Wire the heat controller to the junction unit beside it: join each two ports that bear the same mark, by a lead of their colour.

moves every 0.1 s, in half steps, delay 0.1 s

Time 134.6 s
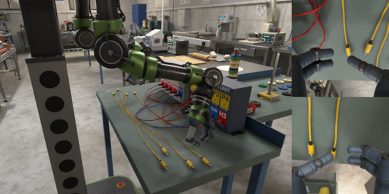C521 R551603401515598491579494561024t500479630i512520631m488520631e474519411 L487597557509598518401512488024t500521630i512480631m488480631e424518509

R502526476496532499500 L485554512500466511500
R501518485497524499500 L490542508500474506500
R499514492500518500500 L496530506499482504500
R499506496500510500500 L497518503
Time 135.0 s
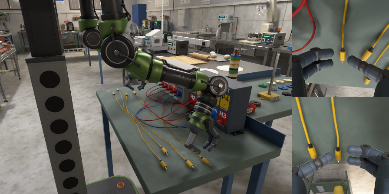C521 R551607397513598486588495547024t500479630i512520631m488520631e479518411 L485606559500598519405506470024t500521630i512480631m488480631e431519513

hold
L497502499500498500500
L497500499
hold
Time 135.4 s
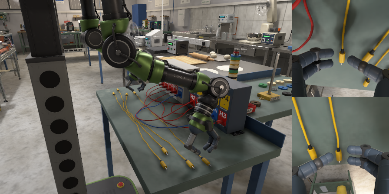C521 R551608397512598486590495544024t500479630i512520631m488520631e480518411 L485608559499598519406505467024t500521630i512480631m488480631e433519514

hold
R500500494 L497502503
R502504489 L494504506500498500500
R503510486500502500500 L493510509500496500500
R503514484 L491514512500494500500
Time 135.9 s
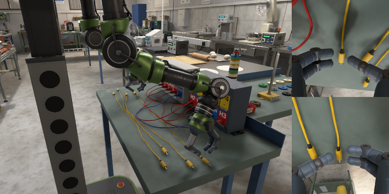C521 R551608396512598486590495544024t500479630i512520631m488520631e481518411 L484608560499598519406505466024t500521630i512480631m488480631e434519514

R503522486 L493522511
R503526486 L493528511
R503528490 L495528508
R502526493 L496526506
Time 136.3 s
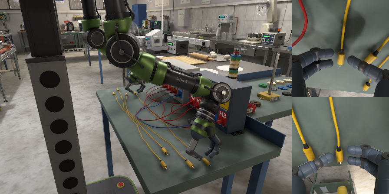C521 R552612394512598486590495543024t500479630i512520631m488520631e483518411 L483612562498598519407505464024t500521630i512480631m488480631e435519515

R499518496 L496518501
hold
L498506501
hold
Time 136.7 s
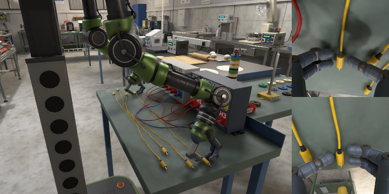C521 R552614393512598486590495543023t500480629i512520631m488520631e485518411 L483614562498598519407505464023t500520628i512480631m488480631e437518516

hold
Rt500504501i500495500m500495500 Lt500497501i500505500m500506499
hold
Ri500495500m500495500 Lt500497501i500505500m500505500
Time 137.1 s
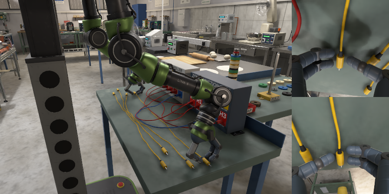C521 R552614393512598486590495543019t500482628i512518630m488518631e486518411 L483614562498598518407505464019t500518628i512482630m488483631e437518516

Rt500503501i500495500m500495500 Lt500497501i500504500m500505500
Rt500503501i500495500m500495500 Lt500497501i500504500m500505500
Rt500503501m500495500 Lt500497502i500504501m500505500
Rt500498502i500496501m500500499 Lt500502502i500504501m500499500
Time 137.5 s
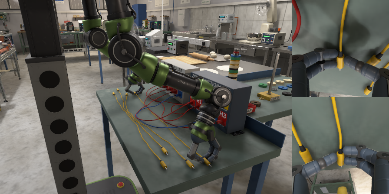C521 R552615393512598486590495543009t500486628i512512630m488513631e486518411 L483615562498598519407505464010t500514628i512488630m488488631e437518516

Rt500501500i500499500m500498499 Lt500500501i500501500m500501499
Rt500504497i500497498m500495497 Lt500496498i500502498m500505497
R498504501t500509495i500495497m500492496 Lt500492495i500505497m500508496
Ri500494497 Lt500491495i500506497
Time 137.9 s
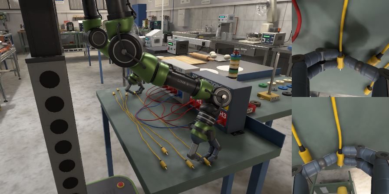C521 R552615393512598486590495543007t500487628i512511629m488511630e486518411 L483615562498598519407505464008t500514628i512489630m488489630e437518516

Lm500507497
hold
hold
R498492501 L499492498
R496482499 L497480497
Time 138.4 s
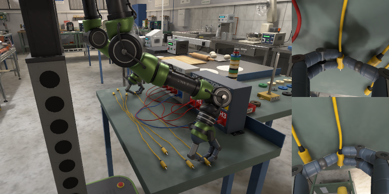C521 R552615393512598486590495543006t500488627i512511629m488511630e486518411 L483615563498598519407505464006t500512627i512489629m488489630e437518516

R483470500500496500500t500506497i500495498m500494497 L487460492501506497500
R468460499502490499500t500505498i500496498m500495498 L474442486501512496500t500496498i500504498m500506497
R454452502502478499500 L465426479501526491500
R446446504502466499500 L461414476502536489500
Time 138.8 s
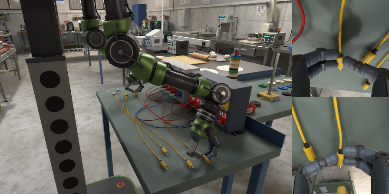C521 R551611393512598486589495545006t500488628i512511630m488511630e481518411 L482610562500598519406506466006t500512627i512489630m488489630e432519513

R447444513502458499500 L466408476503544486500t500494498i500505498
R452442519502456499500 L471408479503548484500t500493497i500506497m500507496
R460444529502454499500t500506497i500495498m500494497 L482410479501550485500t500492496m500508496
R468444535504454499500t500507496i500494497m500493496 L489412481499550485500
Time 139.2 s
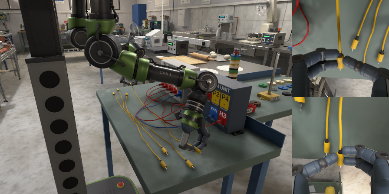C521 R542602395515598490578494562006t500488628i512511630m488511630e466518411 L476595558511598519402513488006t500512628i512489630m488489630e418517504

R473444542504454499500t500506497i500495498m500494497 L498414484499550485500i500507497
R480444550504454499500 L505420485498550488500t500494497i500506497m500507497
R486448556502452499500 L515426488498550490500t500495498i500505498m500506497
R495450561502450499500 L524432489497550491500
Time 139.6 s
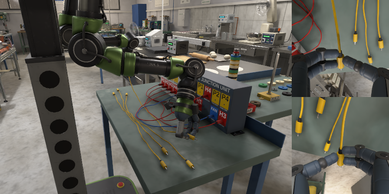C521 R538593402518598496559492580006t500488628i512511630m488511630e455517409 L476581555524596513404522516006t500512628i512489630m488489631e408514498

R504456569504450499500 L536440493497552492500
R512458574504450499500 L545448496498552494500
R520464580504450499500 L555458499499552498500
R527466582504450501500 L563466503500552500500
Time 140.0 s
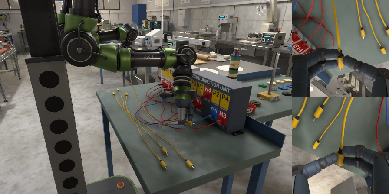C521 R538585413518598503535491593006t500488628i512511630m488511630e452516405 L481571553530595503413526542006t500513628i512489631m488489631e407514497

R535472585504450501500 L568478505501550502500
R540478588504450501500 L575488507503550501500
R546484587504448499500 L580500509505550502500
R550488586504448499500 L582508511506552504500
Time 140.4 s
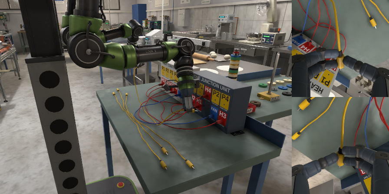C521 R543580427516598509507490599006t500488628i512511630m488511630e457517403 L492567554529595495429525565006t500513628i512489631m488489631e413516503

R555492582504448499500 L583520513508550505500
R558498579504448499500 L582528515510550505500
R557502571504450499500 L580536516511548502500
R554506561504454499500 L574542516511546502500t500494497i500506497m500507497
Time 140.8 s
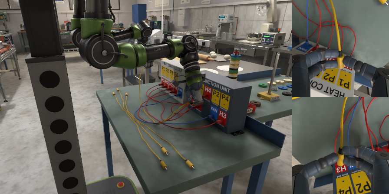C521 R552579441513598515478488597006t500488628i512511630m488511630e466518407 L506569556524597491450520584006t500513628i512489631m488489631e423518509

R550508550504464499500 L565546515510536503500t500493496m500508496
R546510539504474499500 L556548514507524502500t500492495i500507496
R538510529 L543544512504512501500t500491495m500509495
R528508518 L531536508
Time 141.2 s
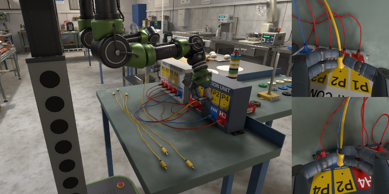C521 R561580450509598519456487589006t500488628i512511630m488511630e474519411 L517577558520598491470515594006t500512628i512489630m488490631e431519513

R514506510 L517522505
Lt500495498i500505498m500506497
R500500500
Li500505497
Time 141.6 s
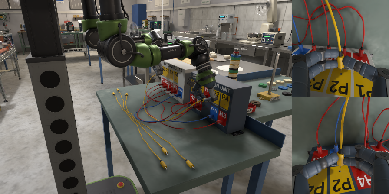C521 R565582453509598520454486588006t500488628i512511630m488511630e477519413 L522582560520598492472514595006t500512628i512489631m488490631e435519515

Lt500494497
hold
R502500499t500509495i500492496m500491496 L503502501500502500500t500490494i500508495m500510495
R507506502499498503500t500514491i500489493m500487493 L508506504500504500500t500486490i500512493m500513492
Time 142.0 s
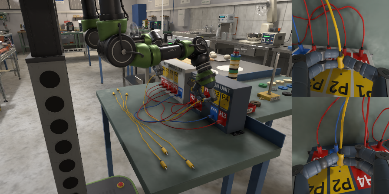C521 R565582453509597520454486588006t500488628i512511630m488511630e477519413 L521582560520598492472514595006t500513628i512489631m488490631e435519515

R512510504t500514490i500488493 L513508506500506500500t500485490m500514492
R517512507498496505500 L515510507499506503500t500486491
R522510507 L518510508499506503500
R522506507t500513492 L520506508
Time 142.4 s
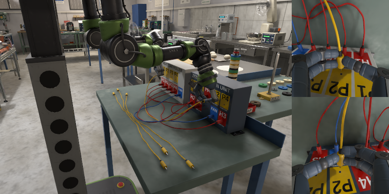C521 R566583453508598520453486587004t500490626i512511630m488511631e479518414 L523583560520598491474514596005t500511627i512489631m488490631e437518516

R519502506 L520504508500504500500
R517500507 L517500507
R515498505 L515498507
R515498505 L515498505
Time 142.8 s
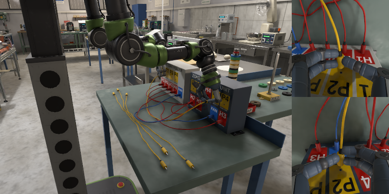C521 R570584455506598519453486587004t500490626i512511630m488511631e483518417 L527584562519598490476514596005t500511627i512489631m488490631e441518517

R515498505 L515498505
R517500507 L517498505
R517498507 L517498507
R520498508500500500500t500514491i500486492m500485491 L520498508t500485490i500514491m500515490
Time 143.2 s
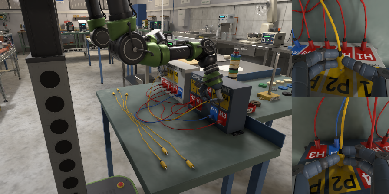C521 R572584456506598519453486587004t500490626i512511630m488511631e486518418 L529584563519598490476514596005t500511627i512489631m488490631e443518518

R522498509t500513492i500487492m500486492 L520498508t500483488i500516490m500517489
R522498509 L522498509t500482486i500518488m500519487
R527498509m500485491 L525498510
R530498513i500486491 L530498513
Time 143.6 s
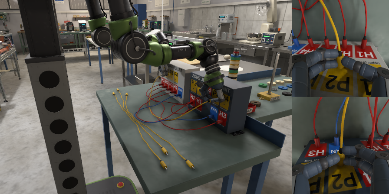C521 R574584456506598519453486587004t500491626i512511631m488511631e488517419 L530584563518598490476514596004t500510626i512489631m488489631e446517519

R532498512t500514491 L527498511
hold
R520498508t500514490i500485490m500484490 L520496508
R510498505 L510496505
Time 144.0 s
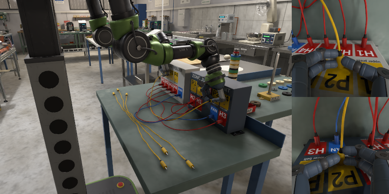C521 R575584457506598519453486587004t500491626i512511631m488512631e490517420 L531584564518598490476514596004t500510626i512489631m488489631e448517520

R503498501 L503496501
R497498499t500515489i500484489m500483489 L497496499
R495498498 L495496498
Rt500516488i500483489m500482488
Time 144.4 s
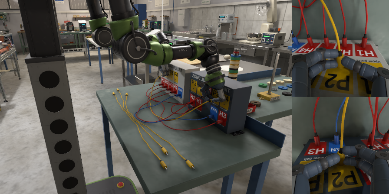C521 R575584457506598519453486587004t500491626i512511631m488512631e488517419 L531584564519598490476514596004t500510626i512489631m488489631e446517519

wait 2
Rt500517488 Lt500483488i500517489m500519488
Rt500511493i500488492m500487492 Lt500489492i500512492m500513491
Rt500499500i500500497m500499497 L497498499t500501500i500500498m500500497
Rt500489503i500508499m500507499 Lt500510503i500492500m500492499
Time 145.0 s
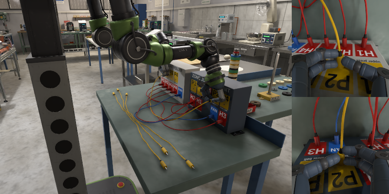C521 R575584456506598519453486587004t500491626i512511631m488512631e488517419 L531584564519598490476514596004t500510626i512489631m488489631e445518519

Rt500488504i500509500m500509500 Lt500511504i500491500m500490500
R499500498t500488503i500508501m500509500 Lt500511504i500491501m500491501
Rt500495502i500504501m500504501 Lt500504501i500496500m500496500
Rt500499500i500501500m500501500 Li500499500m500499500
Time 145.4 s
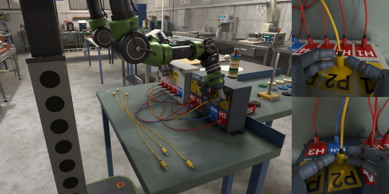C521 R574584456506598519453486587023t500479629i512519630m488519630e488517419 L531584564519598490476514596023t500521630i512481631m488481631e445518519

Rt500501500m500499500
L500498500t500499500
Rt500501500
hold
R497498499 L497498499
R487490494500502500500 L487490494500498500500
R476482487500506500500 L475482490500494500500
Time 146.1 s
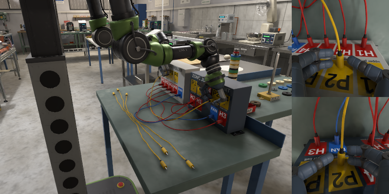C521 R575584456506598519453486587024t500479630i512520630m488520630e488517419 L531584564519598490476514596024t500521630i512480631m488480630e446518519

R465476479498516501500 L460476484501486502500
R458474471497528499500 L451474482503476501500
R452476460497538499500 L441476479503468501500
R448482451497544499500 L435482479503462501500
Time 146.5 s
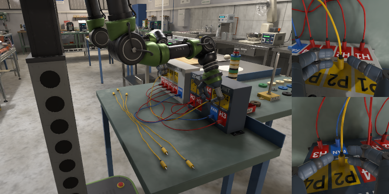C521 R570581454507598518459486590024t500479630i512520630m488520630e484518417 L526581562519598492470514594024t500521630i512480631m488480630e441518517

R447490442496548501500 L429490479501460502500
R447498436496550501500 L427498480501458502500
R447506430496550501500 L422506479501458504500
R448512425496550499500 L422512479503458503500
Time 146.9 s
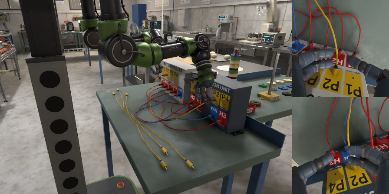C521 R562579445512598514484488598024t500479630i512520630m488520630e477519413 L515579559520598497450512586024t500521630i512480631m488480630e433519514

R449518423496548499500 L420518480503460503500
R450524420496548499500 L421524482503460501500
R451530418496548499500 L422530484501460502500
R453534417496550499500 L424534485501458502500
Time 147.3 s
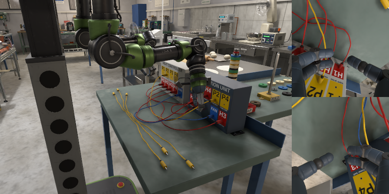C521 R554582432515599508512490599024t500479630i512520630m488520630e469518409 L503582556518598503431510572024t500521630i512480631m488480630e424518510

R458538418496550499500 L424538485501458504500
R458540419496550501500 L427542486503458503500
R463544420498548501500 L428544488503458503500
R463546422496548499500 L433546490503458501500
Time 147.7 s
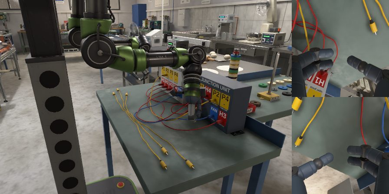C521 R547588419517599502539492592024t500479630i512520630m488520630e463518408 L491588553516598508416509554024t500521630i512480631m488480630e418517508

R467548425496550499500 L435548491503458501500
R468548429496550499500 L440548492503460501500
R472548434496550499500 L443548495503460503500
R474546439496548499500 L450548497501460504500
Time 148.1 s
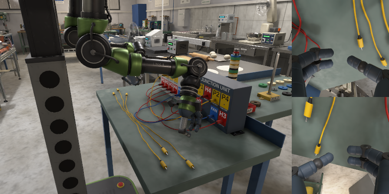C521 R541596406516599496563493577024t500479630i512520630m488520630e461518409 L480596552513598513406508533024t500521630i512480631m488480630e414516505

R479544448496548499500 L457546498501460504500
R482542456496546499500 L464542500501462502500
R488536466497540499500 L473536501503466501500
R489530476498534501500 L480528503503470501500
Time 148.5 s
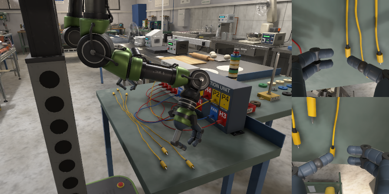C521 R538603397515598489582494558024t500479630i512520630m488520630e463518411 L472603552507598516401506511024t500521630i512480631m488480630e414516504

R494520483498526501500 L486520503503478501500
R497514491498518501500 L490514502500484500500
hold
R497502499500504500500 L498504501
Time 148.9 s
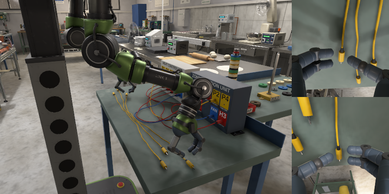C521 R536608393512598486590495543024t500479630i512520630m488520630e466518412 L470607552504598519400505496024t500521630i512480631m488480630e416517504

R497500499
hold
hold
R499500496 L499500503
R502502493 L498502507
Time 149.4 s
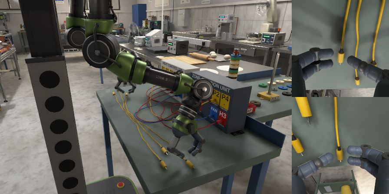C521 R536608393512598486591495541024t500479630i512520630m488520630e466518412 L469608553504598518400505494024t500521630i512480631m488480630e416517504

R503508490 L498508511
R504516488 L498516511500502500500
R504522488 L500522511
R503528490 L499528509
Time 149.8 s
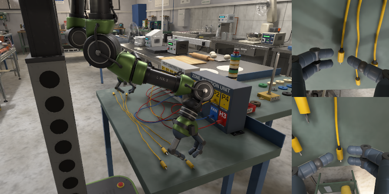C521 R537609392512598486591495541024t500479630i512520630m488520630e467518412 L469609554504598518400505495024t500521630i512480631m488480630e417517505

R504528492 L499528509
R500526494 L498528507
R501518496
hold
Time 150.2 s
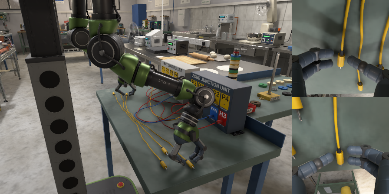C521 R537614390512598486591495541024t500479630i512520630m488520630e470519412 L469614556504598518400505496024t500521630i512480631m488480630e420517506

L498506501
hold
Rt500498502 Lt500502502
hold
Rt500503502i500496501m500495500 Lt500497501i500505500m500505500
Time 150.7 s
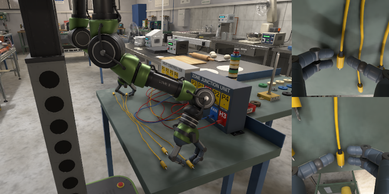C521 R537614390512598485591495541023t500480628i512520630m488520630e471518411 L469614556504598518400505495023t500520628i512480630m488480630e421517506

hold
Rt500503501i500495500m500495500 Lt500497501i500505500m500505500
Rt500504501i500495500m500495500 Lt500497501i500505500m500505500
Rt500504501i500495500m500495500 Lt500497501m500505500
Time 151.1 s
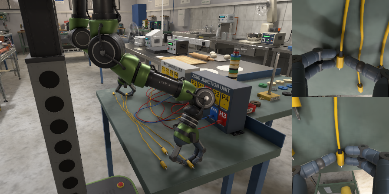C521 R537614390512598485591495541015t500484628i512516630m488515630e471519411 L469615556504598518400505495014t500516628i512485630m488485631e421518506

Ri500495500m500495500 Lt500497502i500504501m500505500
Rt500498501i500496501m500501500 Lt500502502i500504501m500501500
Rt500499500i500501500m500499499 L499504498t500499500i500501500m500501499
Rt500503499i500499499m500496498 Lt500496497i500503498m500504497
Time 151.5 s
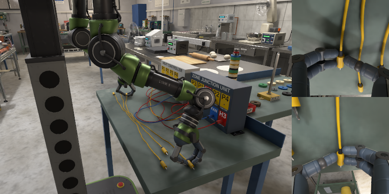C521 R538614390512598486591495541009t500486628i512511630m488513631e471519411 L469614556504598518400505495009t500514629i512488631m488488631e421517506

Rt500507497i500496498m500493497 Lt500492495i500505497m500507496
Rt500509495i500494497m500492496 Lt500492495i500506497m500507496
Lt500492496m500507497
Rt500508496
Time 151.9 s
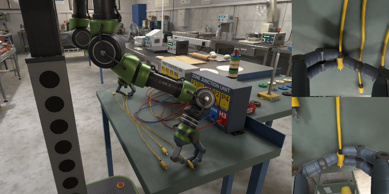C521 R538615390512598486591495541006t500488627i512511629m488511630e471519412 L470615556505598518400505496006t500512627i512489629m488489630e421518506

Lt500493497
hold
hold
R498492501 L497492499
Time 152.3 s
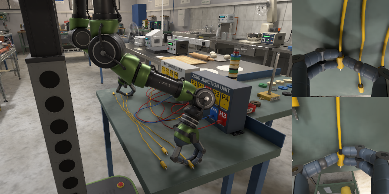C521 R538615390512598486591495541006t500488627i512511629m488511630e471519412 L469615556505598518400506496006t500512627i512489629m488489630e421518506

R498480501500498500500 L497480499
R501464502500490500500t500506497i500495498m500494497 L497458497500508500500t500495497m500506497
R504448505502480499500t500505498i500496498 L499436496500516500500t500496498i500504498m500505498
R509432512502468499500 L503414490499526498500
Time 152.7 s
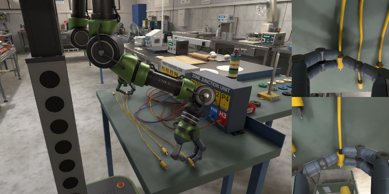C521 R538611390512598486590495544006t500488627i512511630m488511630e470519412 L469611556505598518400505497006t500512627i512489630m488489630e419517505

R512422521502458499500 L510400486499534498500
R519418529502452499500 L520396478499538496500m500505497
R522422539504450499500 L531400474499542498500t500494497i500505498m500506497
R528430547504450499500 L542410470497542499500t500493496i500506497
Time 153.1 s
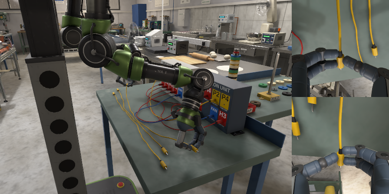C521 R540599394515598490577494563006t500488628i512511630m488511630e464518412 L471595553509598516401507516007t500512628i512489630m488489630e412516502

R530438553504450499500 L552420467497542499500m500507496
R532444561502450499500 L559430464497540497500t500492496i500507496
R536450564502450499500 L567440461497540497500t500494497i500506497m500506497
R537456567504450499500 L573448461497542497500t500495498i500505498
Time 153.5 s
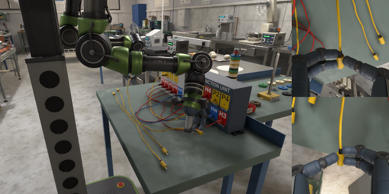C521 R545589403518598497556493582006t500488628i512511630m488511630e461518410 L480582548514598512408508538006t500512627i512489630m488489630e408515504

R538462571504450499500 L579458461497542499500m500505498
R539468573504450499500 L584466461499542496500
R539474573504450499500 L586474461499540496500
R541480572504450501500 L589482464497540497500
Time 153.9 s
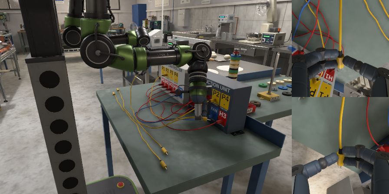C521 R552583415518598503531491595006t500488628i512511630m488511630e464518409 L493575541517598508420509559007t500512628i512489630m488489631e413516509

R540484571504450501500 L590488466497540497500
R541488568504450499500 L591496469497542497500
R540492564504450499500 L590504472499542496500
R539496560504450499500 L587512477499542496500
